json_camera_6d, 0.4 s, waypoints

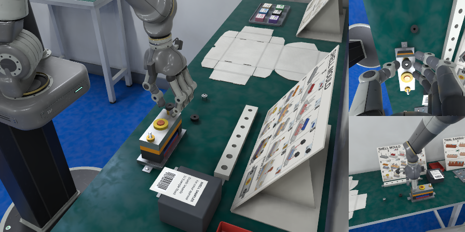R -13 -39 942, 11 80 58, 86 21 -46, 34, tips 0 -30 176, 30 28 178, 0 27 178, -30 27 178. Camera 670, -5 -79 -61
{"arm": {"position": [-0.013, -0.039, 0.942], "rotation": [0.499, -0.553, 0.667, 0.859, 0.215, -0.464], "gripper": 0.034, "thumb": [0.000, -0.030, 0.176], "index": [0.030, 0.028, 0.178], "middle": [0.000, 0.027, 0.178], "ring": [-0.030, 0.027, 0.178]}}

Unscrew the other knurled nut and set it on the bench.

{"arm": {"position": [-0.014, -0.035, 0.946], "rotation": [0.499, -0.554, 0.666, 0.859, 0.215, -0.465], "gripper": 0.022, "thumb": [0.000, -0.021, 0.174], "index": [0.030, 0.020, 0.177], "middle": [0.000, 0.021, 0.177], "ring": [-0.030, 0.020, 0.177]}}
